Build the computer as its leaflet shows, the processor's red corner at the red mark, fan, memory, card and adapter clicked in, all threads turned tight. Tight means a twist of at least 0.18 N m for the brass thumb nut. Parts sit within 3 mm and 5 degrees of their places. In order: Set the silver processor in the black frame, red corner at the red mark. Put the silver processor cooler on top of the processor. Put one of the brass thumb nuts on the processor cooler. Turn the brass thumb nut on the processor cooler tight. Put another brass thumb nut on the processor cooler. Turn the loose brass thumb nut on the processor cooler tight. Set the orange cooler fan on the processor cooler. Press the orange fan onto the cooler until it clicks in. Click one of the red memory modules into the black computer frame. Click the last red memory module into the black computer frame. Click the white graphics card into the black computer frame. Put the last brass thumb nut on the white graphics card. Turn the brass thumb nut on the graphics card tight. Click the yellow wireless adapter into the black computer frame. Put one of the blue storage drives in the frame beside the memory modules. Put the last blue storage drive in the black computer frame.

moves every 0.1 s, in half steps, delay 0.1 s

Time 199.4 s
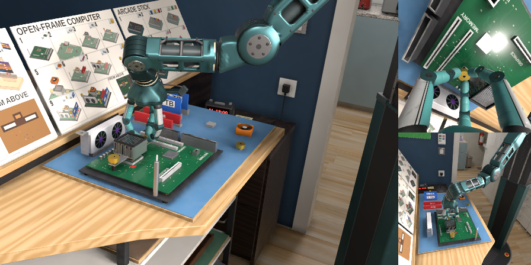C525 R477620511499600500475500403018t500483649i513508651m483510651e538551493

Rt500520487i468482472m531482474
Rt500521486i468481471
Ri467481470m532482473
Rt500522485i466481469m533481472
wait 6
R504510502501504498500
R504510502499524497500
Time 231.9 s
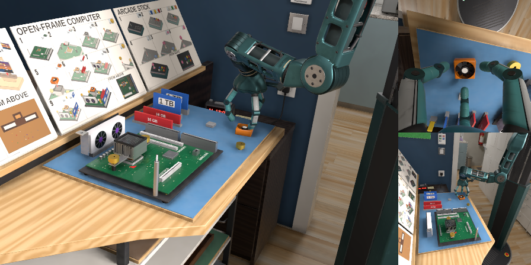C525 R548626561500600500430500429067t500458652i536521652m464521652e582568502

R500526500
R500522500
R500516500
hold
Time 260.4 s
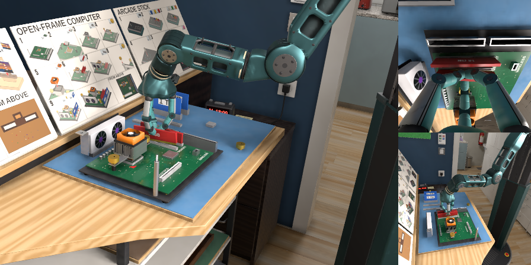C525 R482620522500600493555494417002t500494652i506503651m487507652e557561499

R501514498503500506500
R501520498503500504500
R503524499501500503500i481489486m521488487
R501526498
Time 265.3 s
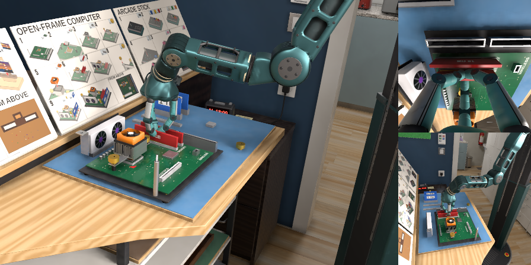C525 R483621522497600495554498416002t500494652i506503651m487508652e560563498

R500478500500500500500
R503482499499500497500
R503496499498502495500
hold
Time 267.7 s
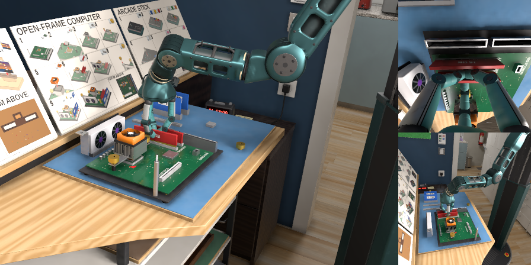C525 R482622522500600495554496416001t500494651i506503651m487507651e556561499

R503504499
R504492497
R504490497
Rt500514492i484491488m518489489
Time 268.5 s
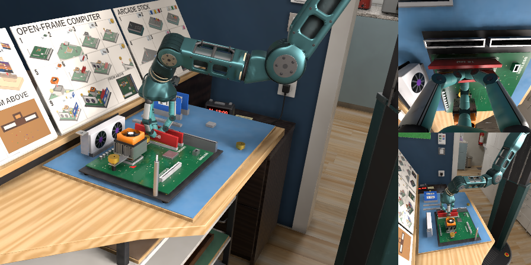C525 R483621522501600495554495416002t500494652i506503651m487508652e557561499

R499486502
R500486500
hold
hold
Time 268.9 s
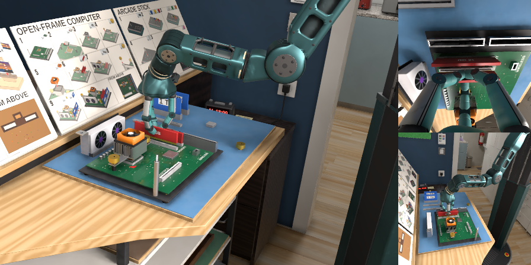C525 R483619522501600495554495416002t500494652i506503651m487507652e557561499

hold
R500502500
hold
R500502500499500497500
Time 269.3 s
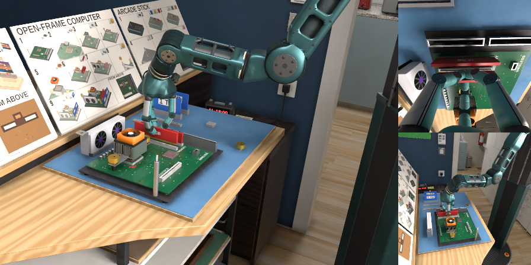C525 R483620522501600495554495416002t500494652i506503651m487507652e557561499

R497502501498502492500
R496502503497502489500
R496502503
R500506500
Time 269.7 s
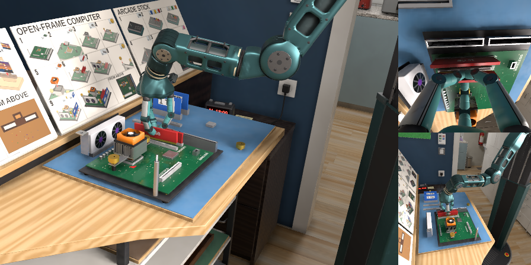C525 R482620522506600493553491416002t500494652i506503651m487507652e553560499

R500508500
R500506500
R495504502
R494506503501500503500
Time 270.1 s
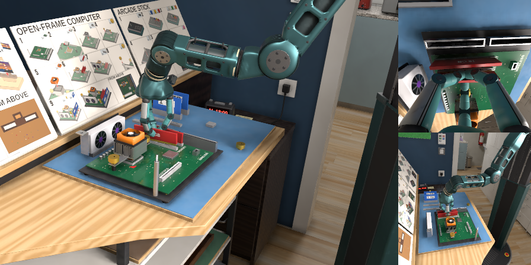C525 R482621522506600493553491416001t500494652i506503651m487507652e553559500

R496508503503500506500
R499512502505500507500m521488487
R500518500503500506500
R500524500
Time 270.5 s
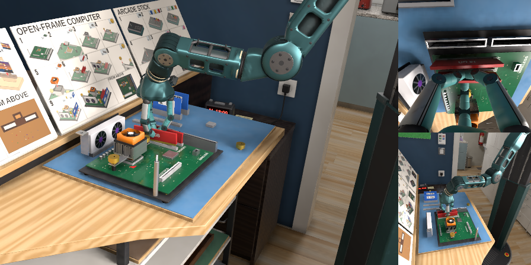C525 R482622522502600495553495416001t500494652i506503651m487507651e554560499

R500532500
R500534500
hold
R501522498
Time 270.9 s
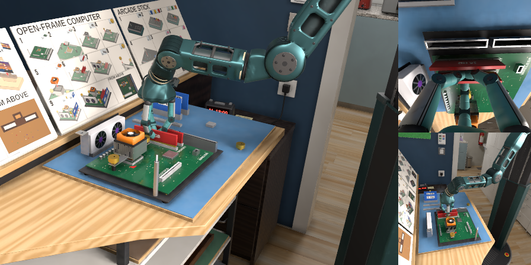C525 R482623523500600495553496415001t500495651i506503651m487507651e555560499

R501506498
R501498498
R501498498
hold
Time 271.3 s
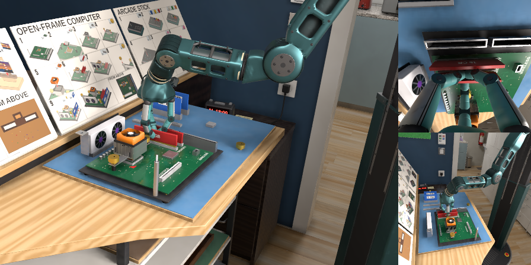C525 R482622522501600495553495415001t500494651i506503651m487507652e556561499

hold
R501496498
R501492498
R501488498
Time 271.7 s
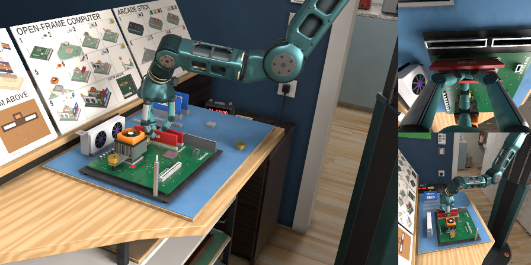C525 R482622522502600495553495415001t500494652i506503651m487507652e556561499

R500484500
hold
hold
hold
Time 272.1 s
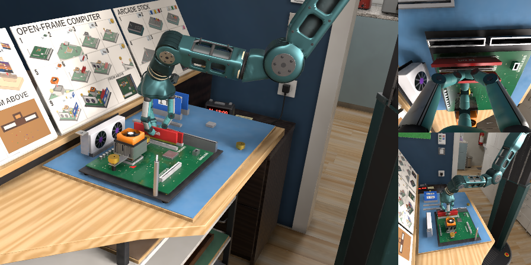C525 R482620522501600496553496415002t500494652i506503651m487508652e556561499

hold
hold
hold
R500500500499500497500
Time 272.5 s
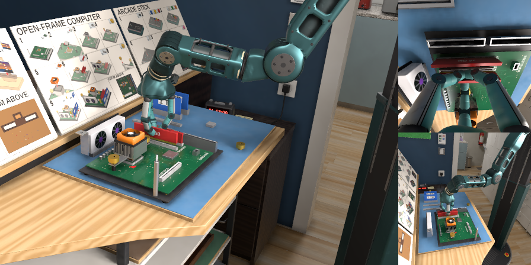C525 R482620522502600495553495415002t500494652i506503651m487508652e556561499

R497500501497500494500
R496500503
R497502501
R500508500
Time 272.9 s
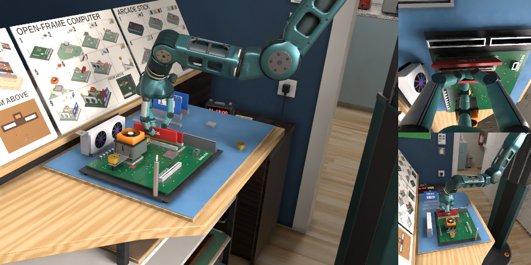C525 R482620523504600494553493416002t500494652i506503651m487508652e554560499

R500508500
R496506503
R494504503
R492506502503500504500
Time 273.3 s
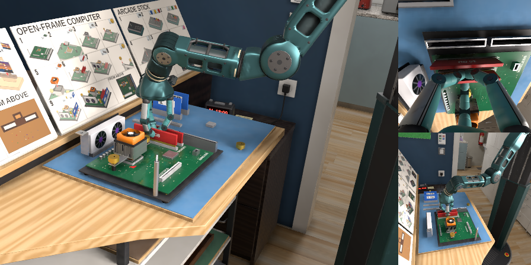C525 R482622523505600494553492416001t500494651i506503651m487508652e553560500

R494508503503500506500
R496514503502502508500
R496518503503502506500
R497526501
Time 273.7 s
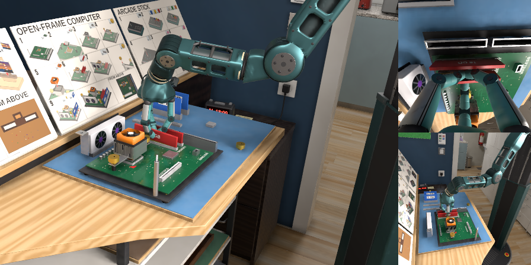C525 R482622523500600496553497415001t500495651i506503651m487507652e556561499

R496534500
hold
R497530501
R497516501
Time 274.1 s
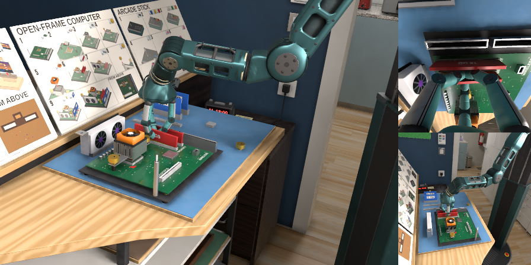C525 R482623523498600496553498415001t500495651i506503651m488507651e556561499

R498502499
R498498499
hold
hold
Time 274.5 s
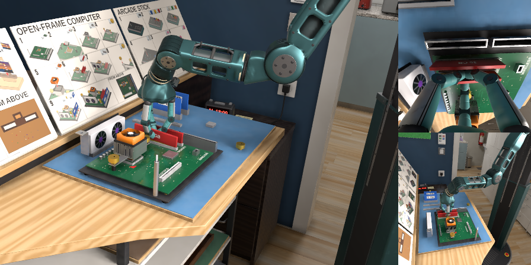C525 R482623523500600496553497415001t500495651i506503651m487507652e557561499

hold
R498498499
hold
hold
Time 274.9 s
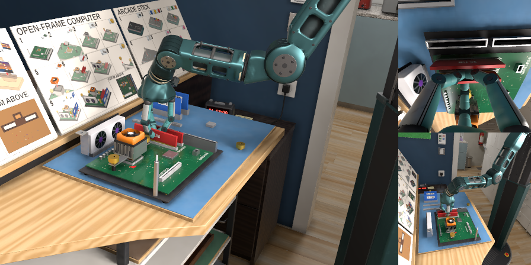C525 R482622522500600496553497415001t500494651i506503651m487507652e556561499

hold
hold
R500492500
R500488500
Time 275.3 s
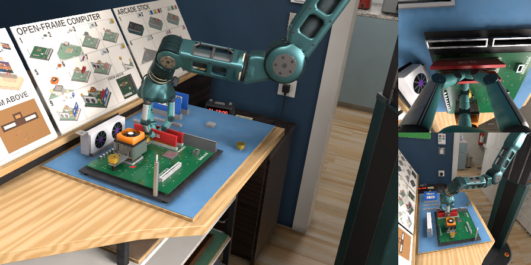C525 R482622522500600497553497415001t500494651i506503651m487507652e556561499

R500490500
hold
hold
hold
R499488502
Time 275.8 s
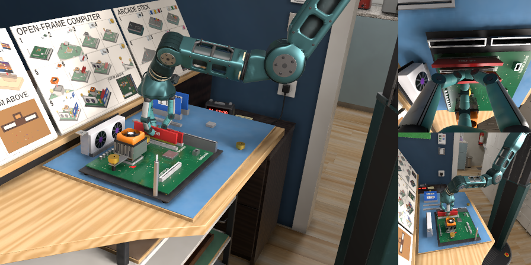C525 R482620522500600497553497415001t500494651i506503651m487507652e556561499

R499474506
R498458517499500502500
R496454532500500504500
R494464561504498509500
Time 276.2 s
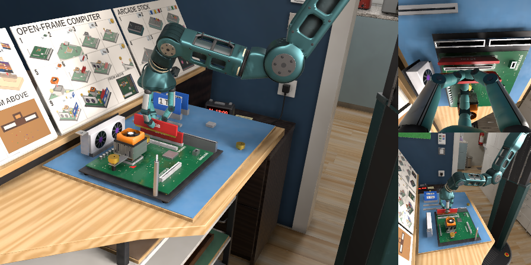C525 R481613526498600497553498415001t500494651i506503651m487507652e556561500

R496482582508498511500
R495504593509498509500
R492524594506500506500
R486538593503500499500
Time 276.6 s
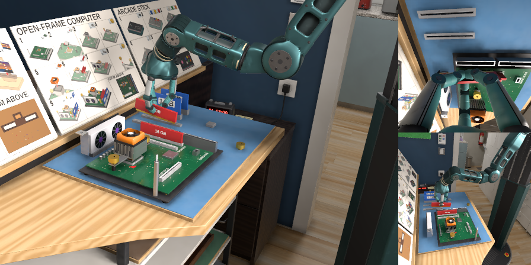C525 R480613545492600501554505416001t500494651i506503651m487507652e556560506

R484542587498500492500
R484542571495500488500
R486540554494500490500
R492534532495500493500
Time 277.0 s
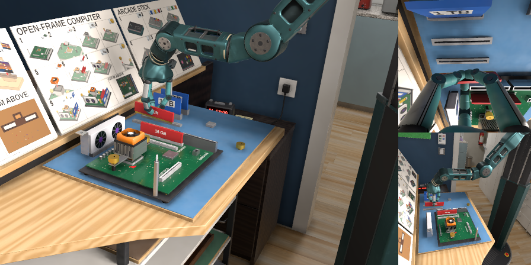C525 R477621559499600498554499416001t500494651i506503651m487507652e547554514

R498526517497500496500
R500516504499500497500
R500508500
hold
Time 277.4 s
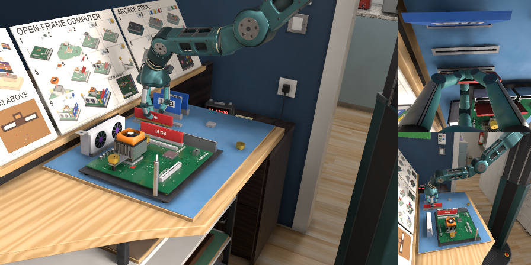C525 R477626562502600496554495416001t500494651i506503651m487507652e540547520

hold
R500500500
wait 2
R502500501499500497500
R502500501497502494500
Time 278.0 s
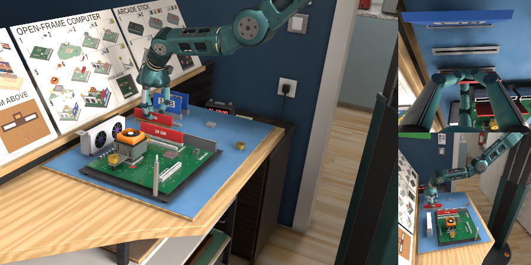C525 R477626562502600496554495416001t500494651i506503651m487507652e540547520

hold
R499500502
R501506498
R500508500
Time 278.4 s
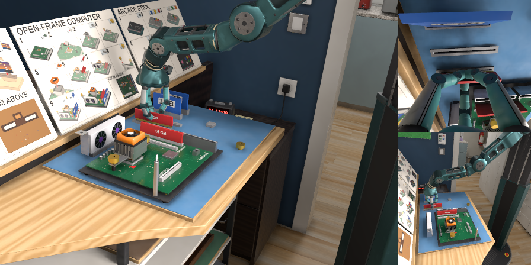C525 R477627563505600495553493415001t500494651i506503651m487507652e538544521

R497506501
R496502503
R497504501501500503500
R500506500502500505500
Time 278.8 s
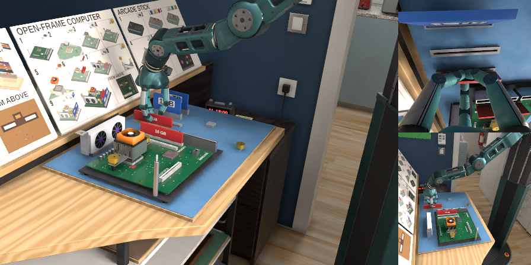C525 R476628563504600495553493415001t500494651i506503651m487507652e537543522

R503506499502500505500
R503504499502500505500
hold
hold
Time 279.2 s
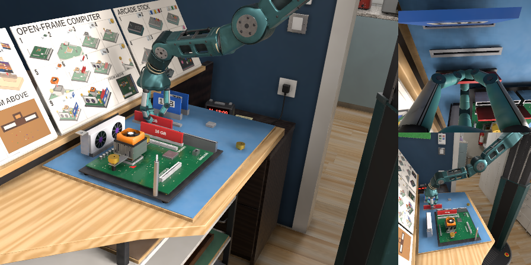C525 R477629563501600496553496415001t500494651i506503651m487507652e540546521

hold
Rt500512493i485491490m516491491
Rt500504498i495497497m506497497
Rt500499500i501500500m499500500
Rt500499500i501501500
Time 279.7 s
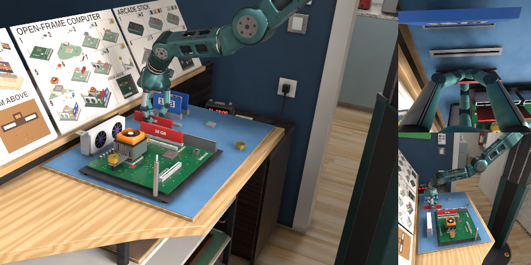C525 R477629563501600496553496415003t500494652i506504652m486508652e540546521

Rt500498500i501501500m499501500
Rt500498499i502501499m499501499
Rt500493500i506503500m496503500
Rt500486500i510506500m491505500
Rt500488501m493504501
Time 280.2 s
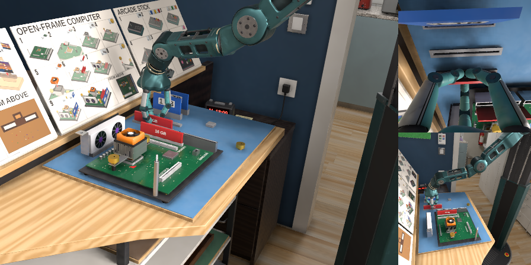C525 R477629563501600496553496415013t500488652i511506651m483510652e540546521

Rt500493501m497502501
Rt500499500m501499500
R498500499i501501501m503498500
R499500497m504498500
R499500497
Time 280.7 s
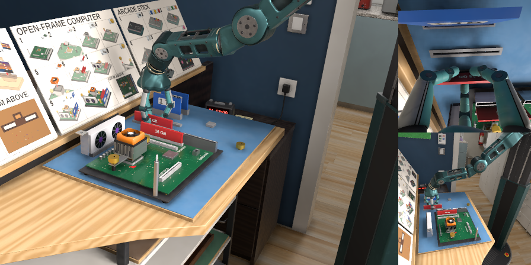C525 R477629563501600496553496415028t500479652i518511652m479512653e540546521

R499498497
R504490497500496504500
R509484496499494506500
R510488499500496504500
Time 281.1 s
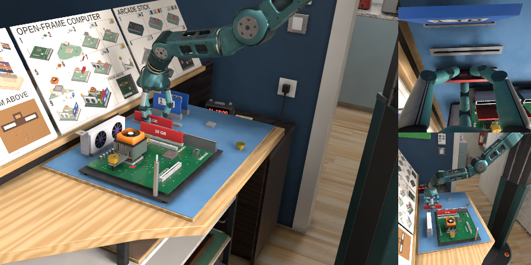C525 R477628562499600496555497416026t500479652i519511653m482511653e543549519

hold
hold
hold
hold
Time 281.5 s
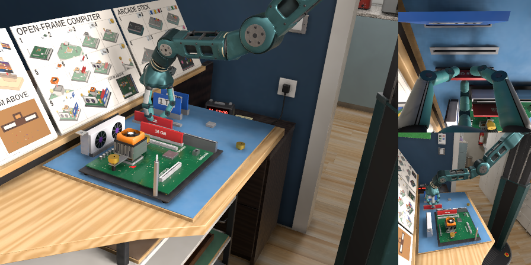C525 R478626562498600496556498417026t500479652i519511653m482511653e544550519

hold
Rt500502501i497498500m503498500
Rt500504501i495497500m505497500
Rt500505500
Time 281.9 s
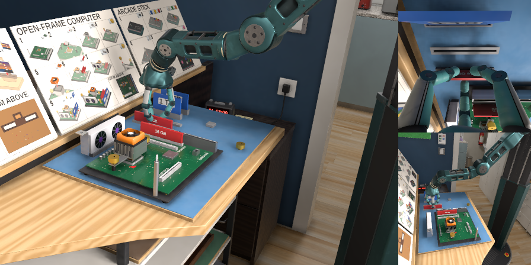C525 R478626562498600496556498417025t500479652i518511653m482510653e544550519

Rt500506500i495497500m505497500
Rt500506500i495497500m505497500
Rt500505500i495497500m505497500
Rt500501499i495497499m501499499
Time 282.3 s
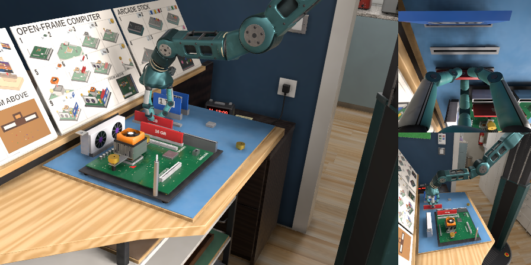C525 R478626562498600496556498417012t500486653i513507653m487507653e544550519

Rt500500499i494497499
Ri494496499
Ri494497499
Rt500510495i487492491m515491491
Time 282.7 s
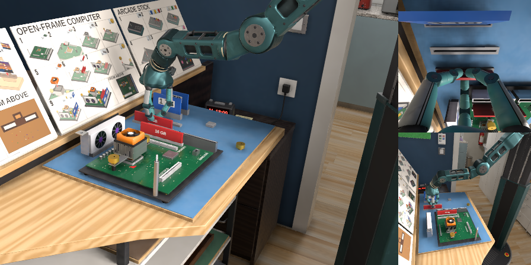C525 R478626562498600496556498417009t500487652i509505653m486508653e544550519

Rt500520488i475486479m528484480
Rt500527482i467481467m537479469
Rt500522485i469482470
hold
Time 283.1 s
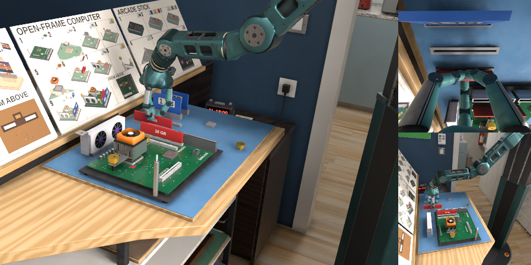C525 R478627562498600496556498417001t500494649i505503651m487507652e544550519

hold
R500486500
R501472498501500503500
R505460482503500506500
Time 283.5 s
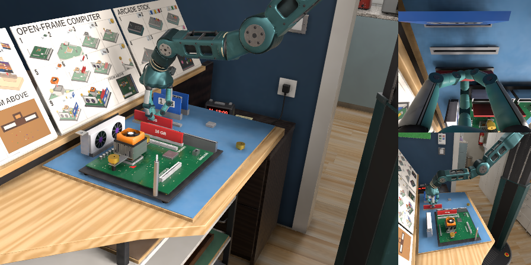C525 R478626562498600496556498417001t500494649i505503651m488507652e545551518

R510454460505500512500
R516448433509500516500
R519448415510500519500
R520452406504500514500
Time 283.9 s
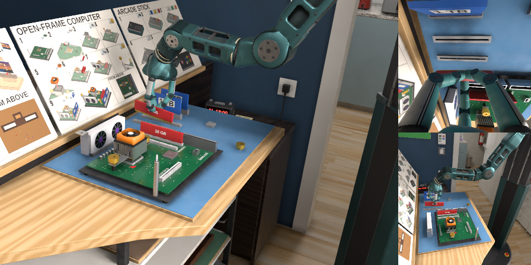C525 R480614552488599501555508417001t500494649i505503651m488507652e559561507

R516458404497500505500
R509480405492500493500
R505506407490500485500
R502532426489500483500
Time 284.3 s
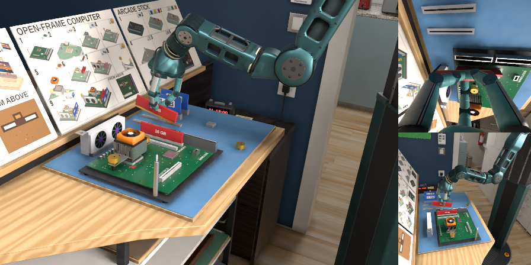C525 R483608534485599500555509417001t500494649i505503651m488507652e564564501

R500546450494500483500
R499542472497500489500
R501530485499500493500
R501516494
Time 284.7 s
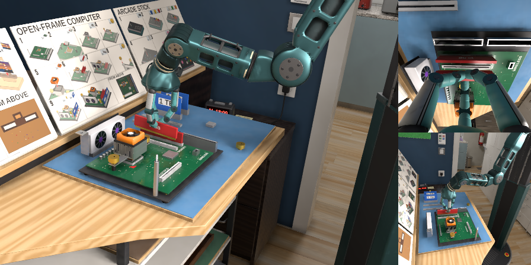C525 R483616522496600496555499417001t500494649i505503651m488507652e560563498

R499508497498500499500
hold
hold
hold
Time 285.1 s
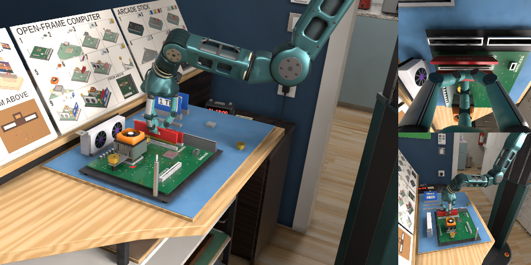C525 R483618522497600495555497417001t500494649i505503651m488507652e560563498

R500502500498498492500
R499502502494498485500
R496502503497498489500
R499504502
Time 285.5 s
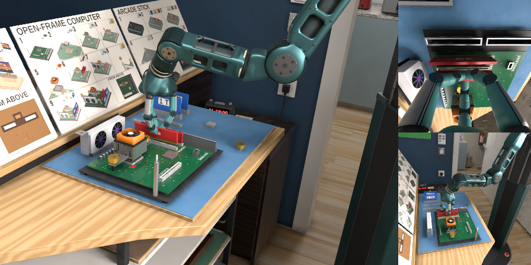C525 R483618522503600493556492417001t500494649i505503651m488507652e557561499

R500508500
R501508498
R497504501
R496504503
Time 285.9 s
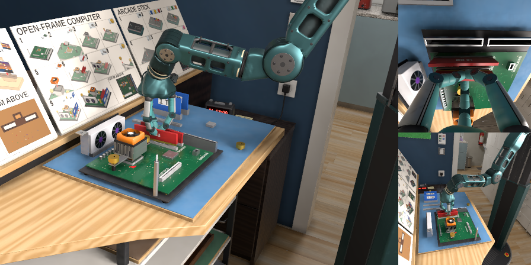C525 R483620522504600493556492418001t500494649i505503651m488507652e556561499

R497506501501500503500
R500508500503500506500
R503512499502500508500
R504518497502500505500
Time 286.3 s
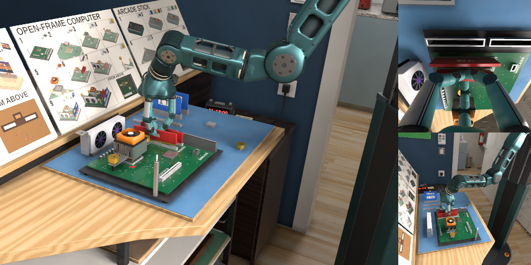C525 R483620522501600494556495418001t500494649i505503651m488507652e556561499

R504522497
R501524498
R501524498
R501516498m535480471
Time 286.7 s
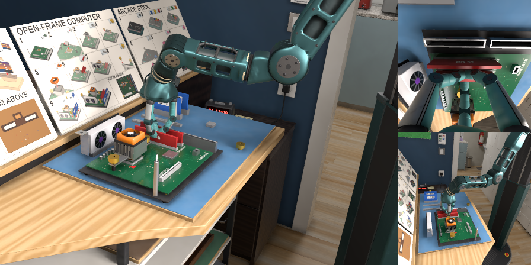C525 R483622522499600495557496418001t500494649i505503651m488507652e558562499

R501506498
R501496498
R501494498
hold
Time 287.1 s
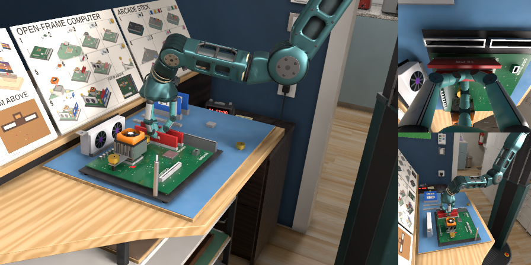C525 R483622522500600494556496418001t500494649i505503651m488507652e558562499

hold
Ri470483471
Rt500513492i478487481m528484480
Rt500500499i495497494m512493493
Rt500490504i508505501m499501500
